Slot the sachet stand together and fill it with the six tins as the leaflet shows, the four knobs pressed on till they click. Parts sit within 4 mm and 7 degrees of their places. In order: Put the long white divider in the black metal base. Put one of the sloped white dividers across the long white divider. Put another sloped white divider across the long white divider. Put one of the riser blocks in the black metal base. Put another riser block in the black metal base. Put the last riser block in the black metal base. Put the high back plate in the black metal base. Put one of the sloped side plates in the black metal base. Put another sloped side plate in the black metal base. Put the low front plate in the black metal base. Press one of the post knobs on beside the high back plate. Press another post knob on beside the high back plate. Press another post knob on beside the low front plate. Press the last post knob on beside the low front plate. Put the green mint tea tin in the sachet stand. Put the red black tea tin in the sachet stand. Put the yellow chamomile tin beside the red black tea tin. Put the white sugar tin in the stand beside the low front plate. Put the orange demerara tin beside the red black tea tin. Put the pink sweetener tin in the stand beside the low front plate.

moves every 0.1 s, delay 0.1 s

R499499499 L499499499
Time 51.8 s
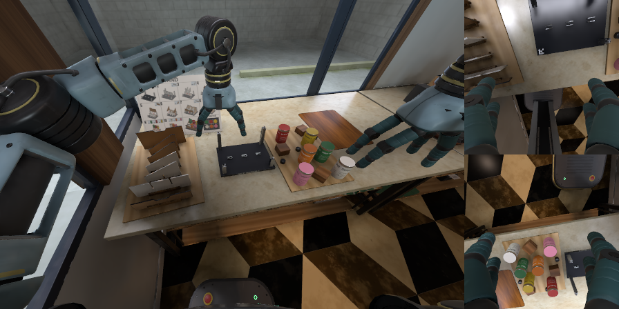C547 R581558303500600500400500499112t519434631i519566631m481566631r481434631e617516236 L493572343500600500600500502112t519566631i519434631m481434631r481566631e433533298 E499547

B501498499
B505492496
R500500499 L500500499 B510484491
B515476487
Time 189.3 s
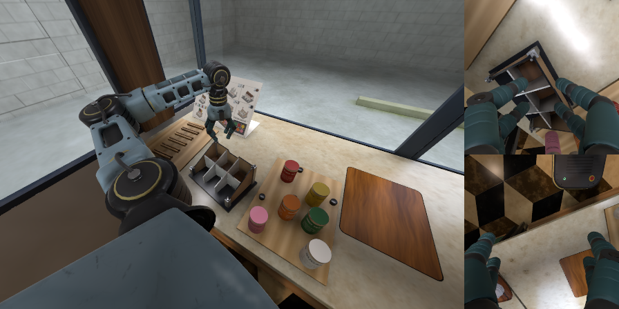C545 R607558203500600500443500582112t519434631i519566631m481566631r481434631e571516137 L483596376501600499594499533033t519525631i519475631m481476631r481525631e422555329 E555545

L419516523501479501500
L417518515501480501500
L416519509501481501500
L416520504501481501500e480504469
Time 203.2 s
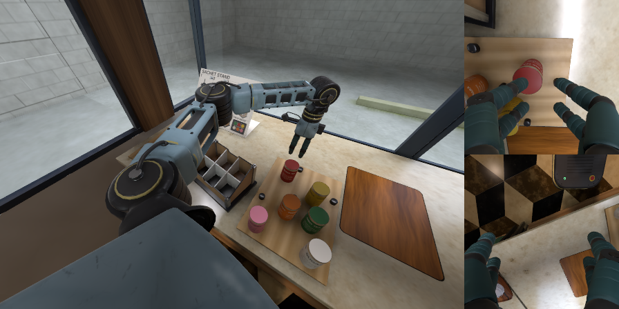C545 R607558203500600500443500582112t519434631i519566631m481566631r481434631e570516137 L570604358498600499552502585033t519525631i519476631m481475631r481525631e498552343 E555545

L534525502
L517518502502499498500
hold
L501504501
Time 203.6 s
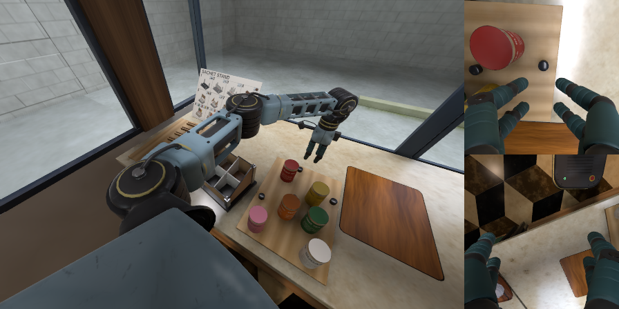C545 R607558203500600500443500582112t519434631i519566631m481566631r481434631e570516137 L581611359499600499550501587033t519525631i519476631m481475631r481524631e508555337 E555545

hold
hold
hold
hold
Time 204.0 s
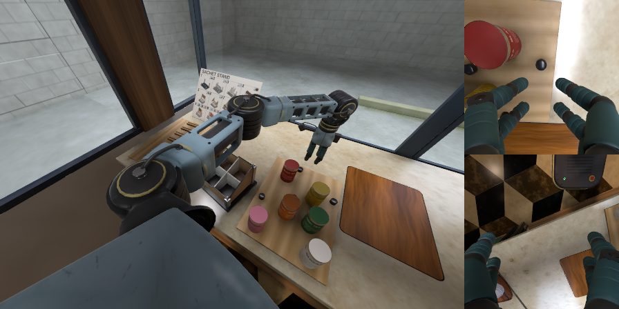C545 R607558203500600500443500582112t519434631i519566631m481566631r481434631e570516137 L582612359500600500550500587033t519525631i519476631m481475631r481524631e508555337 E555545

L498499500
L497499500
hold
hold
hold
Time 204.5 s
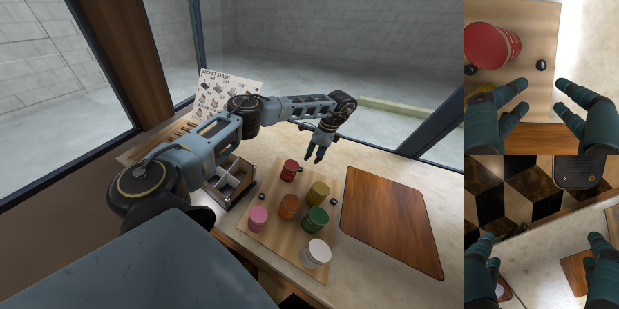C545 R607558203500600500443500582112t519434631i519566631m481566631r481434631e570516137 L582612359500600500550500587033t519525631i519476631m481475631r481524631e508555338 E555545

hold
L499513500t500501500i500499500m500499500r500501500
L498528500
L498543500
L498551500
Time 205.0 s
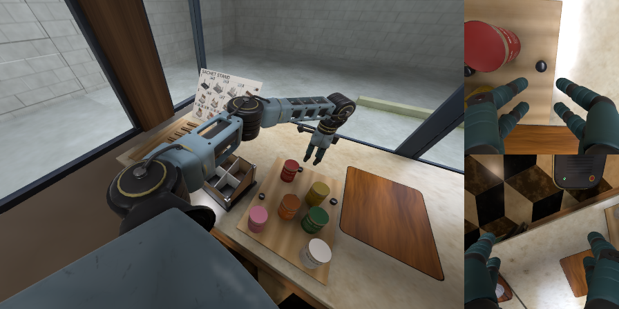C545 R607558203500600500443500582112t519434631i519566631m481566631r481434631e570516137 L582617359500600500550500587034t519526631i519475631m481475631r481525631e508558337 E555545

L498548499500500500500
L499540499
L499525499
hold
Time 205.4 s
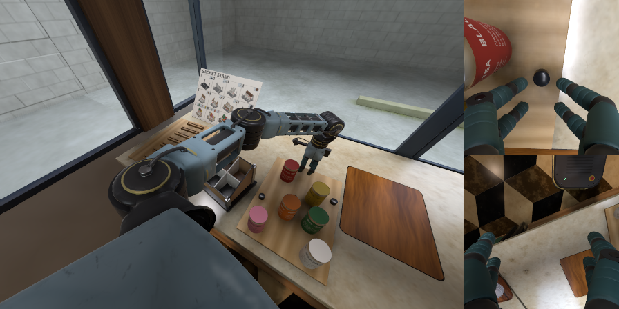C545 R607558203500600500443500582112t519434631i519566631m481566631r481434631e570516137 L581632359500600500549500587035t519526631i519475631m481475631r481525631e510564335 E555545

L499504499
hold
L498500500
hold
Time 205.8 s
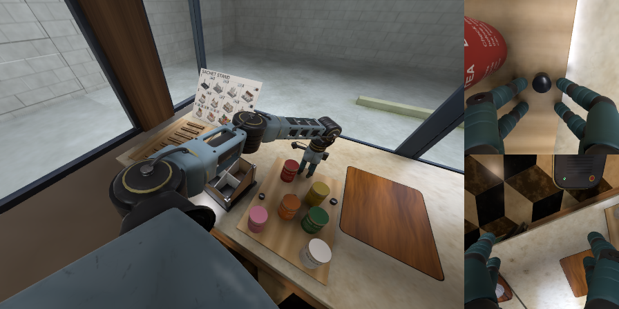C545 R607558203500600500443500582112t519434631i519566631m481566631r481434631e570516137 L582635359500600500550500587035t519526631i519475631m481475631r481525631e510565335 E555545

Lt500488500i500511500m500512500r500489500
Lt500497500i500505499m500506499r500495499
Lt500497500i500504500m500505500r500496500
Lt500495500i500505500m500505500r500495500
